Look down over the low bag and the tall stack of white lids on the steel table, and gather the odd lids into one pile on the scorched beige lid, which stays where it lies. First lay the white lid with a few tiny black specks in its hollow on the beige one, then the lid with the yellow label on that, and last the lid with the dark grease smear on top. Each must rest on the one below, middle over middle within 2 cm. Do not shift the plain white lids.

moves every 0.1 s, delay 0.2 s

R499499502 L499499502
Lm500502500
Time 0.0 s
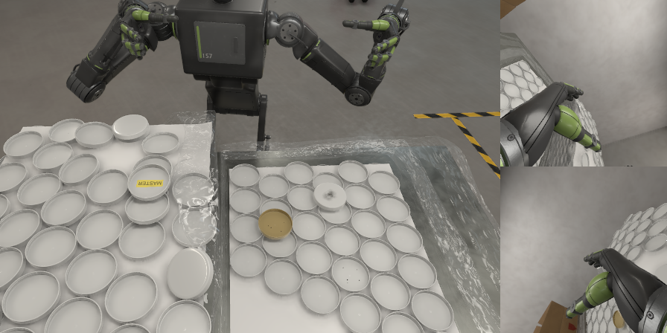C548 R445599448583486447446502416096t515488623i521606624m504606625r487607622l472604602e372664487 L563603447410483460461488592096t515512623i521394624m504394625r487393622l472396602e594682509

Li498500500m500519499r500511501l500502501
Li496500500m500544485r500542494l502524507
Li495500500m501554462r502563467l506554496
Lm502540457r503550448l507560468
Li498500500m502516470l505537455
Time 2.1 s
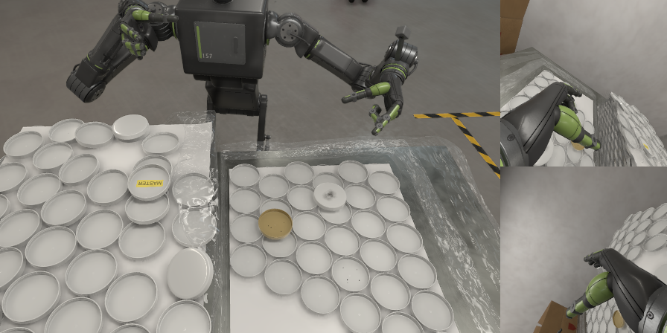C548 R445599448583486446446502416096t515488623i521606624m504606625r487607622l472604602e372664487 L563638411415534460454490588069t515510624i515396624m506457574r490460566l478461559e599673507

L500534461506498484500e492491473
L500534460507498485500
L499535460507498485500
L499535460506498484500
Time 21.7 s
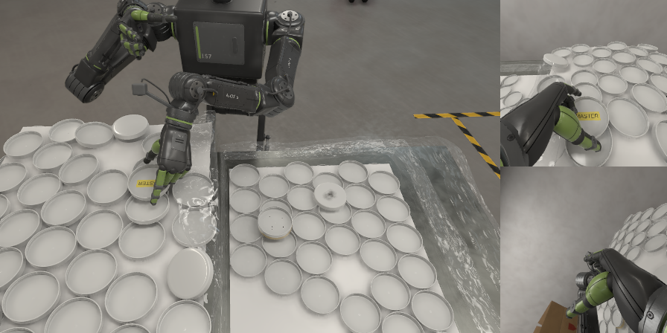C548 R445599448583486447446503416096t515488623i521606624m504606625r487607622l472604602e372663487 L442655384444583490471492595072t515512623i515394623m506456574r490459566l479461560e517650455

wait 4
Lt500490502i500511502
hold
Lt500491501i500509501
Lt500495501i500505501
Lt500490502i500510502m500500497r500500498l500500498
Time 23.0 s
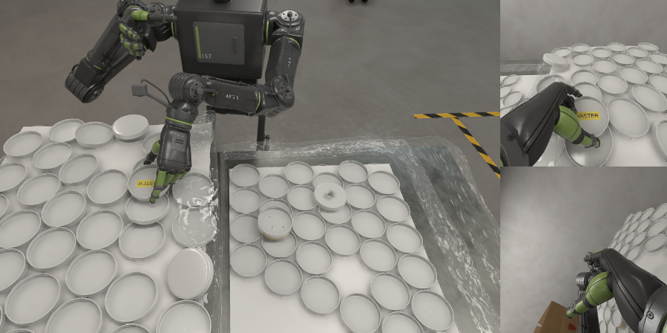C548 R445599448583486447446503416096t515488623i521606624m504606625r487607622l472604602e371663487 L442655384444583490471492595062t515506624i515401625m506456572r490459563l479461558e517650455

Lm500500497r500500497
hold
Lm500500497r500499497l500500498
hold
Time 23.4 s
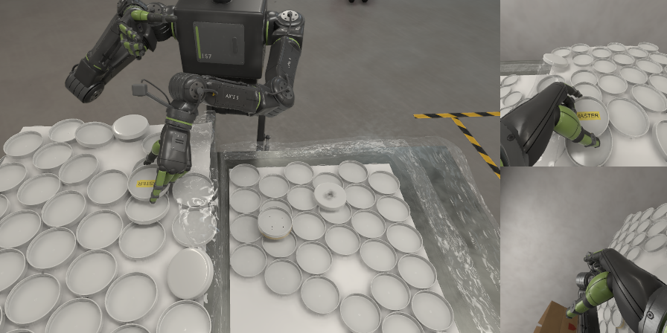C548 R445599448583486447446503416096t515488623i521606624m504606625r487607622l472604602e371663487 L442655384444583490471492595062t515506624i515401625m506456568r490459560l479460555e517650455

L500497501m500500497r499499497l500500498
L497490501e498487499
L495481501m500499498r499499499l500499499e498475498
Re501501500 L495470501e496466499
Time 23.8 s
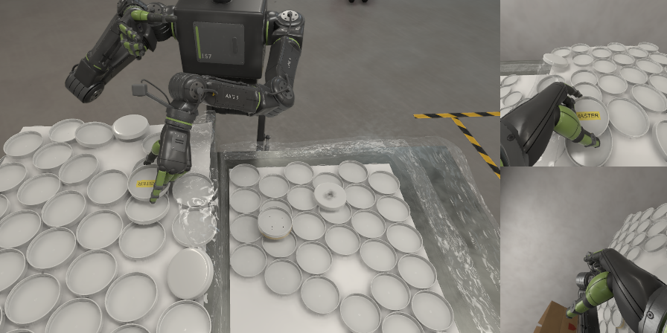C548 R445599448583486447446503416096t515488623i521606624m504606625r487607622l472604602e371663487 L442654384444583490471491595062t515506624i515401625m506456565r490459557l479460552e516648454

L498464502500499500500e496462501
L506464503500497500500r500499499l500499499e499466501
L518471503499495500500e509480500
L533480504499494500500
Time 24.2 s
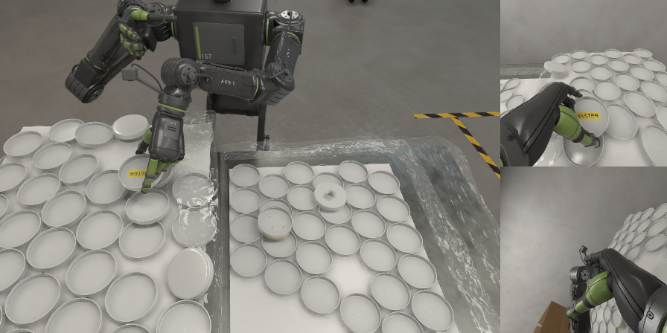C548 R444599448583486447446503416096t515488623i521606624m504606625r487607622l472604602e372664487 L440642385445583490470492595063t515506624i515401625m506455563r490458557l478459552e516633454

L546487505499493500500
L554493506499491500500
L556497507499491500500
L556499508499491500500
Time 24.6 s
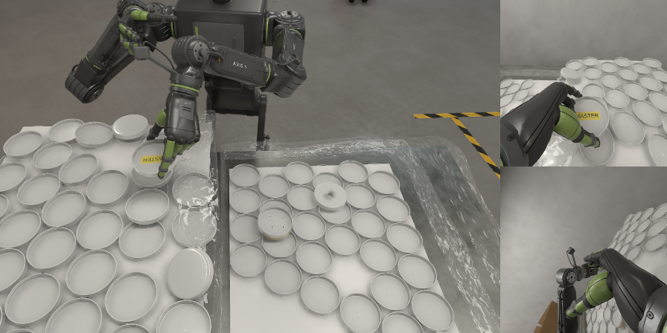C548 R445599448583486447446503416096t515488623i521606624m504606625r487607622l472604602e372664487 L455634385446583483460493591063t515506624i515401625m506455563r490457556l478458551e529634453

L556501507500491499500e540509504
L555504507500491499500e539507506
L555508507499491499500e541511509
L553516507499491499500e538516512
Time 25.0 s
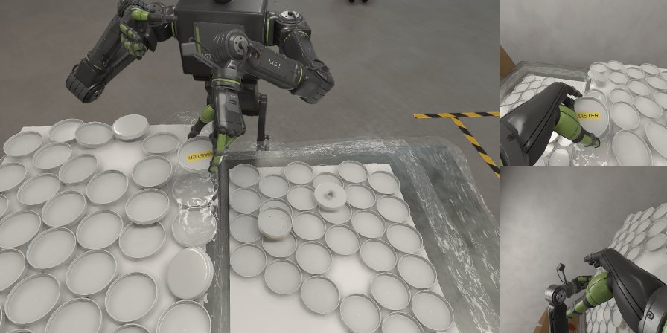C548 R445599448583486447446502416096t515488623i521606624m504606625r487607622l472604602e372664487 L479634387450583474448495585063t515506624i515401625m506455563r490457556l478458551e548638455

L549523506499491499500e536518513
L542533505499490499500
L534541504499490499500
L525547504499491499500
